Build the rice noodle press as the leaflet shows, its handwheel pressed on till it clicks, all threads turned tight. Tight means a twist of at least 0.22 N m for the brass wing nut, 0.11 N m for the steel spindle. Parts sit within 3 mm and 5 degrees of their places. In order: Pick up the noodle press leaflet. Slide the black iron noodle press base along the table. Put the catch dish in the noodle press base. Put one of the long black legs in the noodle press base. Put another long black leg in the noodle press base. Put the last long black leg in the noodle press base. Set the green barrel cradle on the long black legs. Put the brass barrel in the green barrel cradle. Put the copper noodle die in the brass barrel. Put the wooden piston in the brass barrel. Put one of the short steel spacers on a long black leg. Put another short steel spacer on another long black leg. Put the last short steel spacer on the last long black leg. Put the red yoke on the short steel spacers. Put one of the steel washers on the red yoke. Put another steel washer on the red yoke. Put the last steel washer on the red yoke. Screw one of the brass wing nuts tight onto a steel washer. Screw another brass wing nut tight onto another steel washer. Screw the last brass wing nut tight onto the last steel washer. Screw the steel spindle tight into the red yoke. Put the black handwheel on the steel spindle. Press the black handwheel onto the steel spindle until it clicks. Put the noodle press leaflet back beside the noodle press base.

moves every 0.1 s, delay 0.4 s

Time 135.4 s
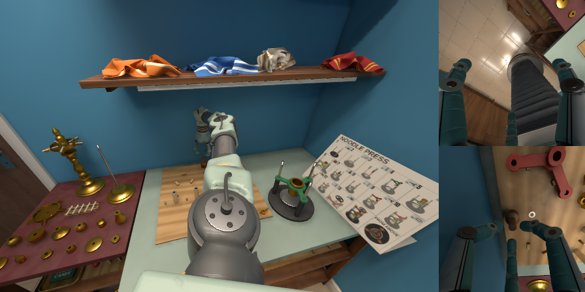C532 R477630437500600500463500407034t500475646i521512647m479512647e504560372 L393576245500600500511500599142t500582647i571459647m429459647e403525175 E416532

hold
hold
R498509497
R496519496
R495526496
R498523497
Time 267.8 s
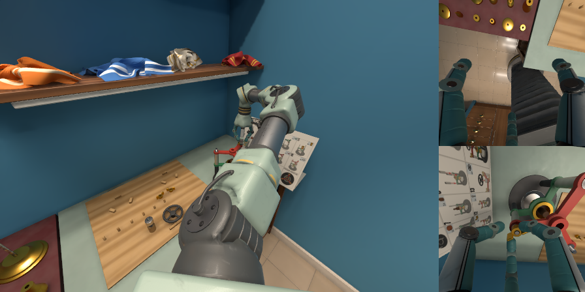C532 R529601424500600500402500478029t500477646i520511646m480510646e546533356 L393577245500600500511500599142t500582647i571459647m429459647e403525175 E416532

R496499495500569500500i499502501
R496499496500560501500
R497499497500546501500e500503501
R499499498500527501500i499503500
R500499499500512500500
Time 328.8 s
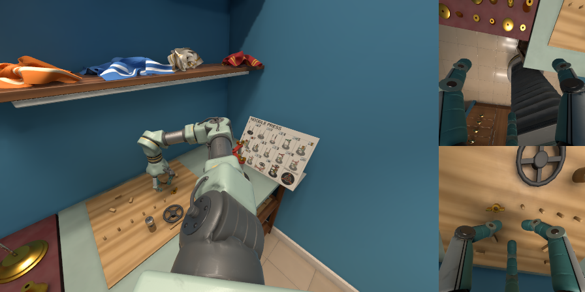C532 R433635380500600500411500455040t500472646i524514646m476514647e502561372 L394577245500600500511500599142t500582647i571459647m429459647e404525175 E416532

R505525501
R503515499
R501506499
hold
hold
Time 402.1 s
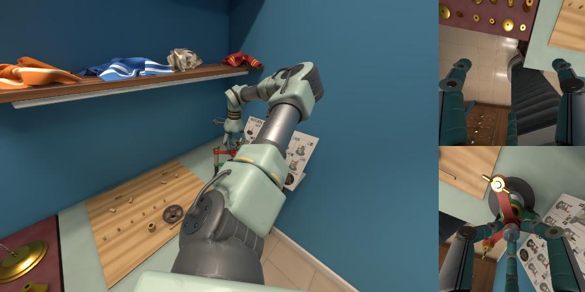C532 R516599407500600500568500574036t500474646i522513646m477513646e549519348 L393577245500600500511500599142t500582647i571459647m429459647e403525175 E416532

R501498499500552500500t500499500i497498500
R501499499500565500500t500504498i496498498m504497498
R501499499500569500500t500511495i488494494m511492493
R501499499500570500500t500517492i482491490m518487489e497500502
R501498499501570500500t500517492i482490490m519487489
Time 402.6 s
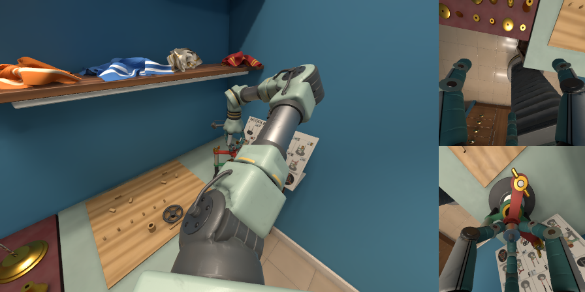C532 R515599407500600500547500588028t500479647i519511646m481511646e549520348 L393577245500600500511500599142t500582647i571459647m429459647e403525175 E416532

R501498499501571500500
R501498499501571500500
R501498499500571500500
R501498499500570500500e495497502
R501498499500570500500
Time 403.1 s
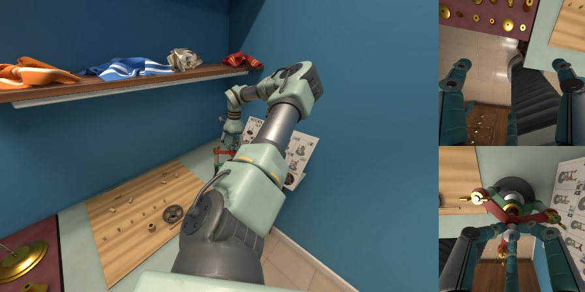C532 R516599407500600499599500511024t500480646i517510645m483511646e548518348 L393577245500600500511500599142t500582647i571459647m429459647e403525175 E416532

R501498499501570500500m518486488
R501498499501571500500
R500498499501571500500
R500498499500571500500e493496502
R500498499500570500500
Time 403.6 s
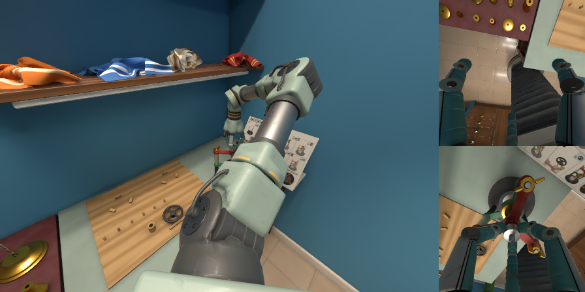C532 R516600407500600500561499421024t500480646i517510645m483511646e547517348 L393577245500600500511500599142t500582647i571459647m429459647e403525175 E416532

R501498499500570500500
R501498499500570500500
R501498499500571500500
R501498499500571500500m517485489e489493502
R501498500500571500500
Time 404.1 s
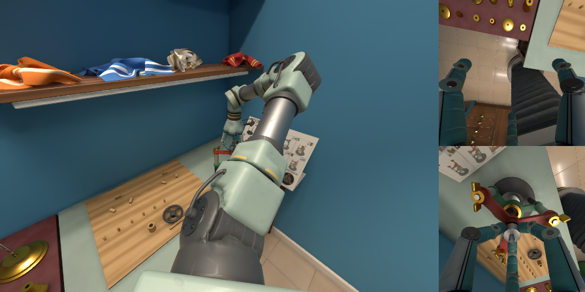C532 R516600407500600500464500407024t500480646i517510645m483511645e545514348 L393577245500600500511500599142t500582647i571459647m429459647e403525175 E416532

R501498500501570500500
R501498500501570500500
R501498499501570500500e485491501
R501498499500571500500
R501498499500569500500
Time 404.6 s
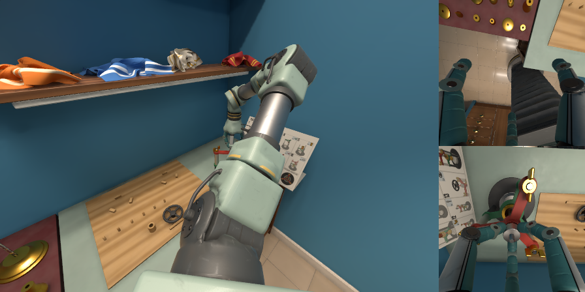C532 R516600407500600499402500483024t500480646i517510645m483511645e541510348 L393577245500600500511500599142t500582647i571459647m429459647e403525175 E416532

R501498499500559500500
R501498499501545500500e489495502
R501498499501527501500
hold
hold
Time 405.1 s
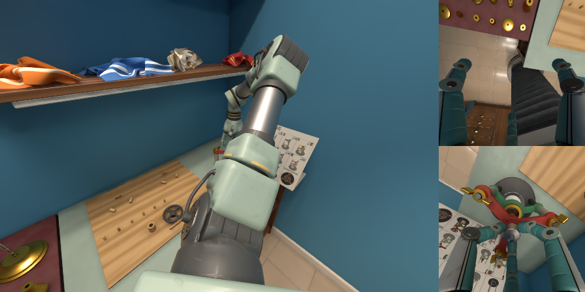C532 R516600407500600500434501575024t500480646i517509645m483510645e534506348 L393577245500600500511500599142t500582647i571459647m429459647e403525175 E416532

R501498499500500500500
hold
R501498499500499500500t500512494i487492493m513489492
R501498499500494500500t500504498i495497498m505496498
R501498499500486500500t500499500i501500500m499500500
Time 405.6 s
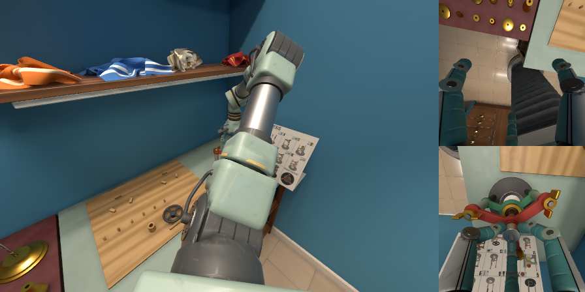C532 R516600407500600500470500595024t500480646i517509645m483510645e532504348 L393577245500600500511500599142t500582647i571459647m429459647e403525175 E416532

R501498499500467500500t500498500i502501500m498501500
R501498499500448500500t500498500i503502500m498502500
R501498499500434500500
R501498498500429500500
R501499498500428500500t500499500m499501500e516513501
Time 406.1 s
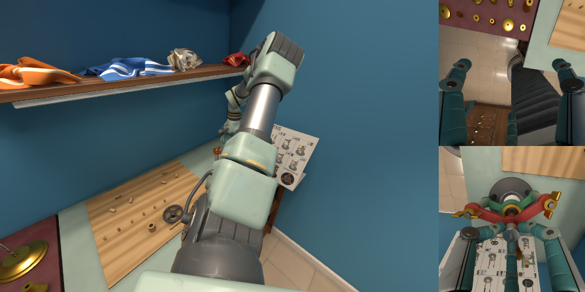C532 R516600407500600500464500593026t500478646i518510645m482510646e532505348 L393577245500600500511500599142t500582647i571459647m429459647e403525175 E416532

R501499498500427500500t500498500i502501500m498501500
R501499499500427500500i502501501
R501498499500427500500
R500498499500428500500i501501501m499500501
R500498499500428500500e509512502
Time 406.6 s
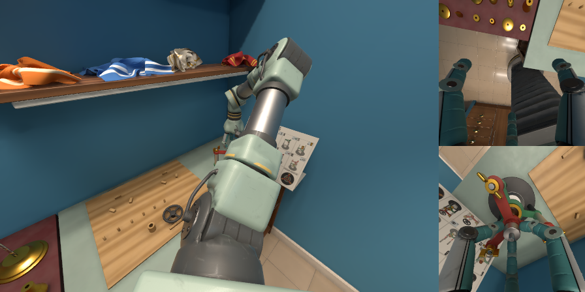C532 R516600407500600500405500532032t500476646i520512645m480512646e538508348 L393577245500600500511500599142t500582647i571459647m429459647e403525175 E416532

R501499499500428500500
R501499499500427500500
R502499499500427500500
R501499498500427500500
R501499498500428500500
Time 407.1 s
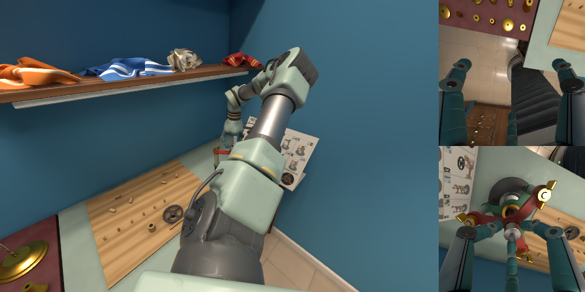C532 R515600407500600500425500434036t500474646i523513647m477513647e543512348 L393577245500600500511500599142t500582647i571459647m429459647e403525175 E416532

R500498498500428500500e505509502
R501498499500428500500
R501498499500427501500
R501499499500427500500
R501498499500429500500
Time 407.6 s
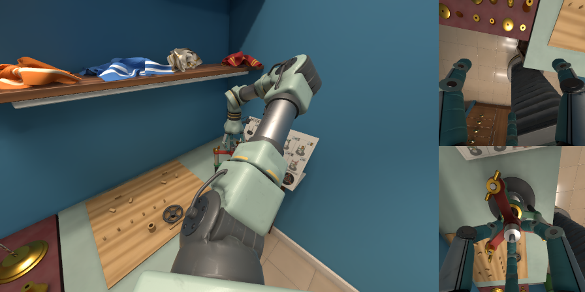C532 R516600407500600500521500402036t500474646i523513647m477513647e546515348 L393577245500600500511500599142t500582647i571459647m429459647e403525175 E416532

R501498499500440500500
R501498499500454500500
R501499499500472500500
R501499498
hold
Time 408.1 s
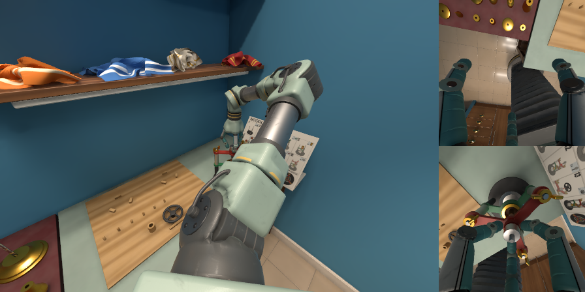C532 R515600407500600500595500470036t500474646i523513647m477513647e548518348 L393577245500600500511500599142t500582647i571459647m429459647e403525175 E416532

hold
hold
R501498499500508500500t500503501i496498500m504498500
R501498499500517500500t500504501m505497500e500503502
R501499499500537500500t500505500i496497500m505497500
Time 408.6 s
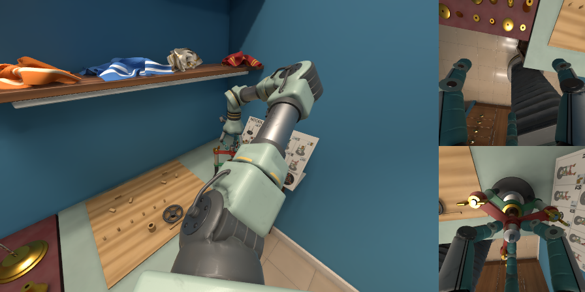C532 R515600407500600500599500513036t500474646i523513647m477513647e548518348 L393577245500600500511500599142t500582647i571459647m429459647e403525175 E416532

R501499499500553501500t500503499i498498499m503498499
R501499499500566500500t500507497i492495496m509495495
R501499499501570500500t500511495i486493493m514491492
R501499499501571500500t500512494i484492492m516490491e495497501
R501498499501571500500t500513494i483492491m517488490
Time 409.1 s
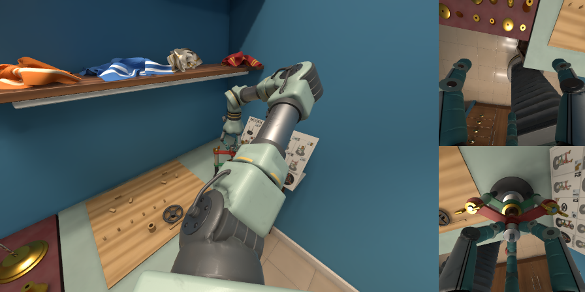C532 R516600407500600500599500488028t500478647i519511647m481511647e548519348 L393577245500600500511500599142t500582647i571459647m429459647e403525175 E416532

R501498499500571500500t500514493i481490489m519487488
R501498499500572500500t500515493i480490489m520486488
R500498499500572500500e494496502
R500498499501570500500
R500498499500559500500
